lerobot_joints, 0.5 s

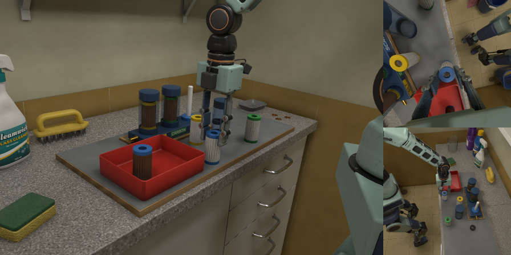R joints 53 23 30 122 -19 40 -75, 384 -179 966, -1 0 -100, -91 41 1, 44. Torso joints 402. Base. Camera 244 553 1268, 25 -90 -36, -95 -29 7
{"j1.pos": 52.7, "j2.pos": 23.2, "j3.pos": 30.3, "j4.pos": 121.8, "j5.pos": -18.6, "j6.pos": 40.0, "j7.pos": -75.4, "grip.pos": 32, "t1.pos": 402.2, "forward.pos": 0.0, "left.pos": 0.0, "turn_left.pos": 0.0}

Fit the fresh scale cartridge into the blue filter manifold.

{"j1.pos": 54.2, "j2.pos": 20.4, "j3.pos": 31.8, "j4.pos": 120.2, "j5.pos": -15.9, "j6.pos": 43.9, "j7.pos": -77.8, "grip.pos": 26, "t1.pos": 402.2, "forward.pos": 0.0, "left.pos": 0.0, "turn_left.pos": 0.0}
